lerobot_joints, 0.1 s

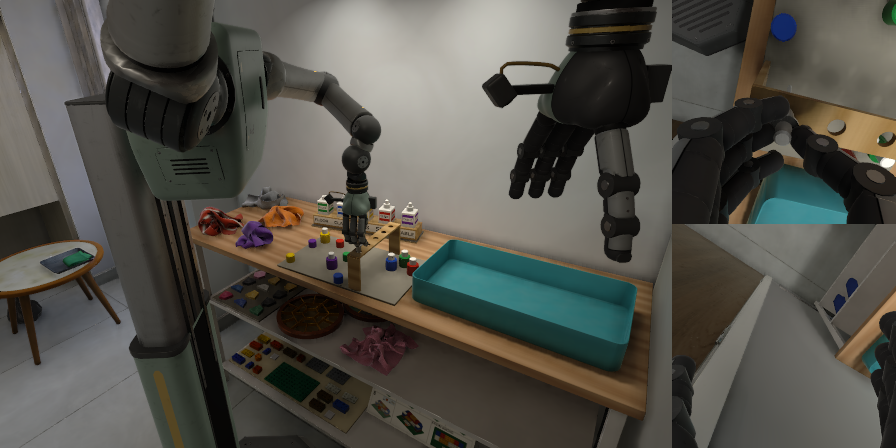R joints -27 141 25 98 -69 42 40, 516 -384 511, 0 0 -100, 0 100 0, 126, tips 0 -75 145, 23 74 147, 0 74 147, -23 74 147. L joints 70 63 -100 130 -73 -25 39, 331 270 162, 0 -1 -100, 41 91 -1, 8, tips 0 13 145, 23 -6 146, 0 -13 148, -23 -6 146. Torso joints 926. Base. Camera 289 -753 670, -2 91 -41, 100 0 -5
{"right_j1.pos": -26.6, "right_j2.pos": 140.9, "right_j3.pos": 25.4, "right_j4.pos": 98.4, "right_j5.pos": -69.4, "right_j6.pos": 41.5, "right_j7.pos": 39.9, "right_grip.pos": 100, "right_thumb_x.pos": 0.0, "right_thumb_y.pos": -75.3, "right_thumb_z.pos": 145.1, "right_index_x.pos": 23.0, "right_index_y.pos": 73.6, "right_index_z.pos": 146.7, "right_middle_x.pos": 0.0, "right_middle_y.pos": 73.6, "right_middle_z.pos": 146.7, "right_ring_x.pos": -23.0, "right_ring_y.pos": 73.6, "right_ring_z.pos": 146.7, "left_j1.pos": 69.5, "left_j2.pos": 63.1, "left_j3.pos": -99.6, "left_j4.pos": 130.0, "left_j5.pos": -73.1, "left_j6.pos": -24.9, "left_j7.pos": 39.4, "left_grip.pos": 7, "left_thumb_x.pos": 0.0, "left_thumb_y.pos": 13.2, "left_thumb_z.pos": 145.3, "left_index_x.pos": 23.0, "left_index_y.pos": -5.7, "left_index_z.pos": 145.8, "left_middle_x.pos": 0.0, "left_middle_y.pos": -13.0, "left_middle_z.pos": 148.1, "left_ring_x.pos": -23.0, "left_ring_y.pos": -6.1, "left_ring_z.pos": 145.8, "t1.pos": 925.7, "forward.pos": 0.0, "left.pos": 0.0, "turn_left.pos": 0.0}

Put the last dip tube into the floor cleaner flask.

{"right_j1.pos": -26.6, "right_j2.pos": 140.9, "right_j3.pos": 25.4, "right_j4.pos": 98.4, "right_j5.pos": -69.4, "right_j6.pos": 41.5, "right_j7.pos": 39.9, "right_grip.pos": 100, "right_thumb_x.pos": 0.0, "right_thumb_y.pos": -75.3, "right_thumb_z.pos": 145.1, "right_index_x.pos": 23.0, "right_index_y.pos": 73.6, "right_index_z.pos": 146.8, "right_middle_x.pos": 0.0, "right_middle_y.pos": 73.6, "right_middle_z.pos": 146.8, "right_ring_x.pos": -23.0, "right_ring_y.pos": 73.6, "right_ring_z.pos": 146.8, "left_j1.pos": 80.4, "left_j2.pos": 64.1, "left_j3.pos": -102.9, "left_j4.pos": 135.7, "left_j5.pos": -77.1, "left_j6.pos": -18.5, "left_j7.pos": 45.6, "left_grip.pos": 0, "left_thumb_x.pos": 0.0, "left_thumb_y.pos": 8.7, "left_thumb_z.pos": 143.6, "left_index_x.pos": 23.0, "left_index_y.pos": -5.9, "left_index_z.pos": 145.9, "left_middle_x.pos": 0.0, "left_middle_y.pos": -4.6, "left_middle_z.pos": 145.2, "left_ring_x.pos": -23.0, "left_ring_y.pos": -6.1, "left_ring_z.pos": 145.7, "t1.pos": 925.8, "forward.pos": 0.0, "left.pos": 0.0, "turn_left.pos": 0.0}
